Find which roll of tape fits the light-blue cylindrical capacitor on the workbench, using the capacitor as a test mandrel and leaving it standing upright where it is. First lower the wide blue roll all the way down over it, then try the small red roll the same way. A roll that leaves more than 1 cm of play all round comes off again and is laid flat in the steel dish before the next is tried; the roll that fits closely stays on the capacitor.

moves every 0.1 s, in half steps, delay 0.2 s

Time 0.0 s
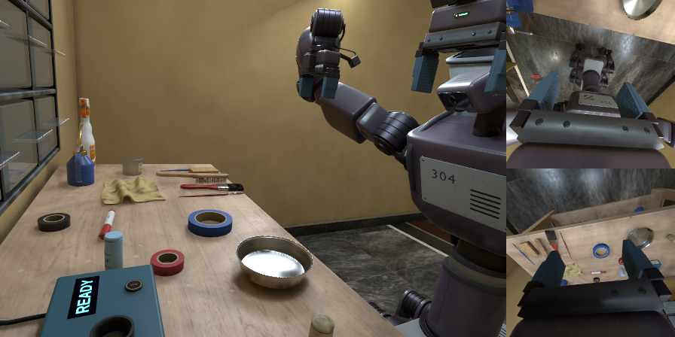C514 R543495453500600499540499409094e554483531 L572491356501600500459500591094e619461286

hold
R497506497e487514498 L496510498e473530489
R493522495500500497500e471540490 L492528496500500497500e434582477
R486546496502500493500e460562487 L488546495502500496500e407616474
R487554498504502492500e461568488 L492542496e409614480
R500534503e471550493 L508518504e434580493
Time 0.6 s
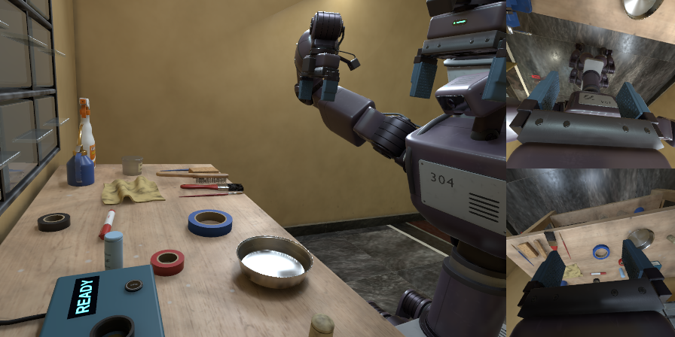C514 R542501452502600500540499408094e550491530 L570497355502600501459500591094e607476282

R521494509495500507500e474540493 L521494509498500504500e461540504
R521482509495498510500 L514490507
hold
hold
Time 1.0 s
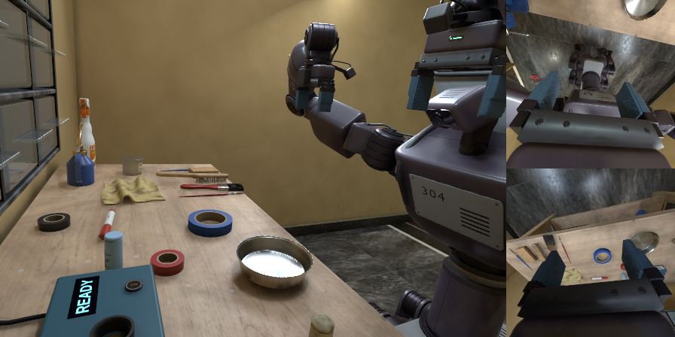C514 R543503453501600500540500408094e545498528 L572498356500600500459500591094e598486282

hold
R495512494500508500500 L504498502
R486530486502516496500
R471554478502524493500
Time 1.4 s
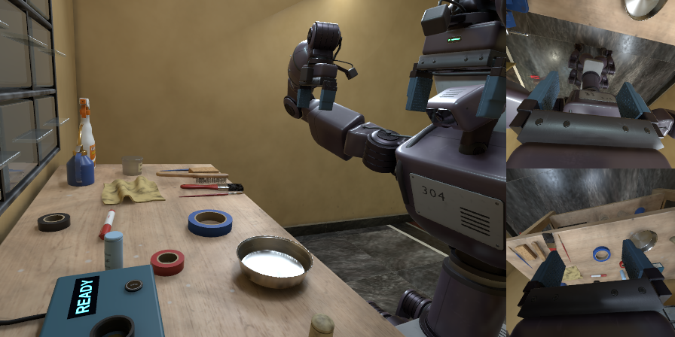C514 R543504452499600499538500408094e544500528 L572498356501600500459500591094e598487282

R462568474502532493500
R464570473502536493500
R464568473502536493500
R459570470501536492500
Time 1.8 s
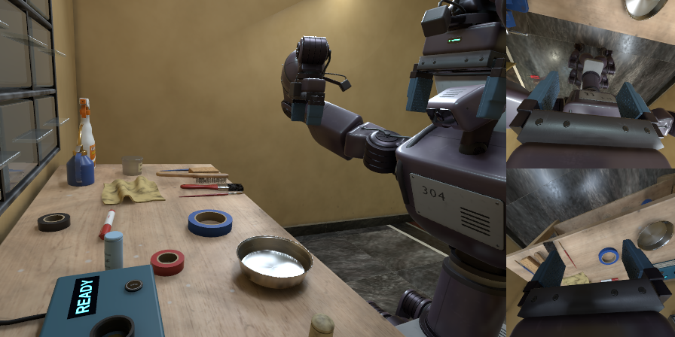C514 R536517447505600500518500402094e541503527 L572499356501600500459500591094e597487281

R456570469501538492500
R456564469499538493500
R456560469499536493495
R452556467499536493500e472530479
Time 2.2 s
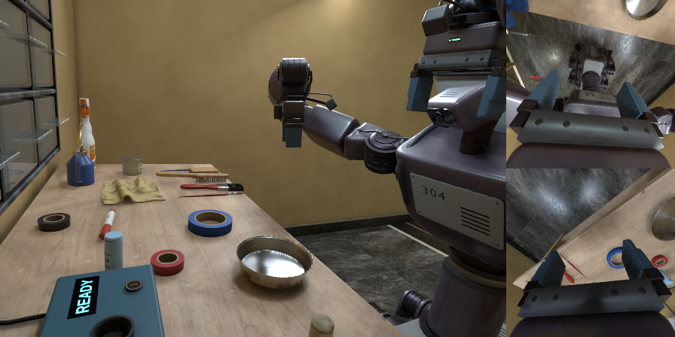C514 R526532440512599498487500401094e535510523 L572499356501600500459500591094e597487281

R446556467499536493490e472528476
R442550468498536494500
R440544467498536494485
R435540466496536493500
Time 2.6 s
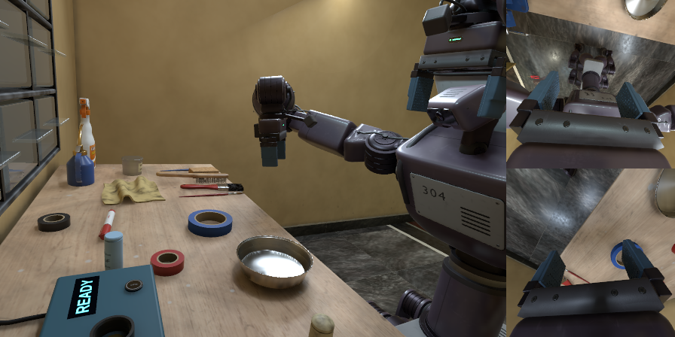C514 R516542434516599494464500407084e529516518 L571499356501600500459500591094e597487281

R431536464495536494493
R426532465496536495500
R425528464496536495493
R421524462495536494500
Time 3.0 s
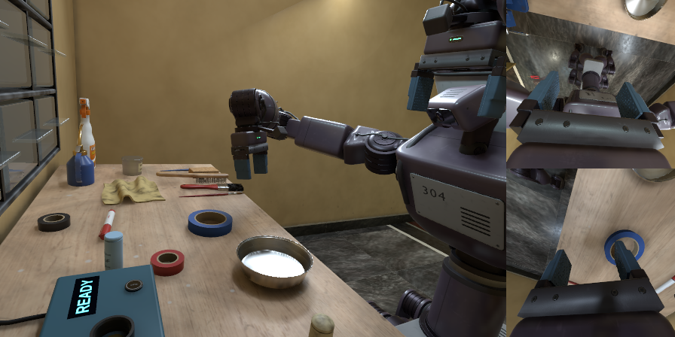C514 R501550427519597487441500419072e523524511 L572499356501600500459500591094e597487281

R418522462493536495492
R417524463495536497500
R421530465495536497496
R432542469495530497500e484520466
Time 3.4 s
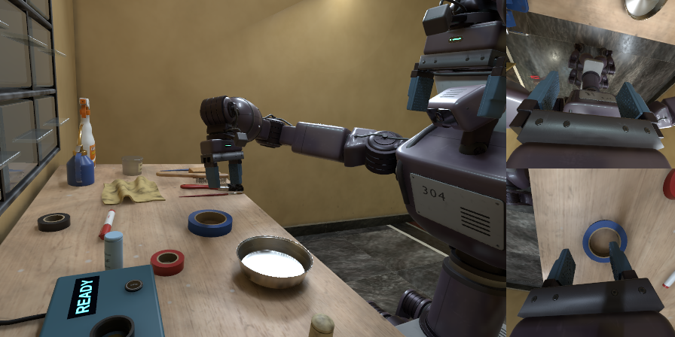C514 R484555419518596478422501438057e517530502 L572499356501600500459500591094e597487281

R445552475494524500500
R466550484496516501500
R484540493
R494522500
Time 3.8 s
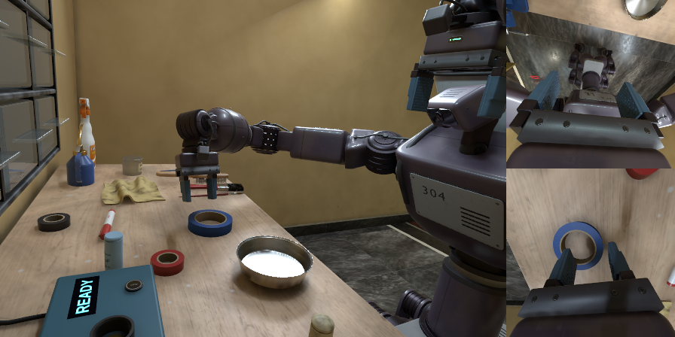C514 R472565413516595471412501453053e514535496 L572499356501600500459500591094e597487281

hold
hold
hold
hold
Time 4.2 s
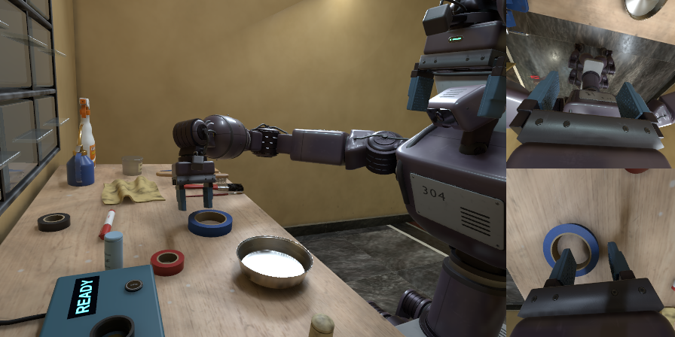C514 R471568413515594471411500454053e514536496 L572499356501600500459500591094e597487281

R500512497500500500497
R502522496
R502534496
R500538497
R499534498500500500490
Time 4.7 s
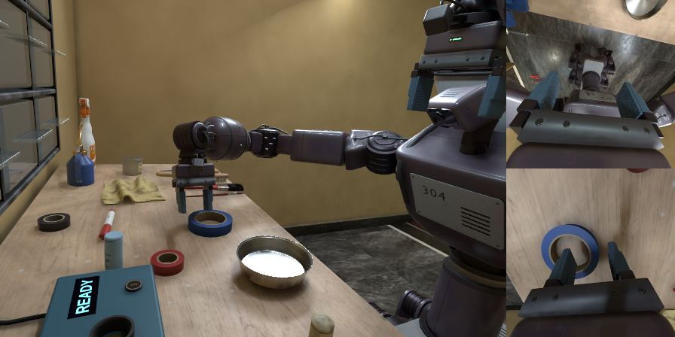C514 R471572413515594471411500454050e514538496 L572499356501600500459500591094e597487281

R500522500
R500512500
hold
hold
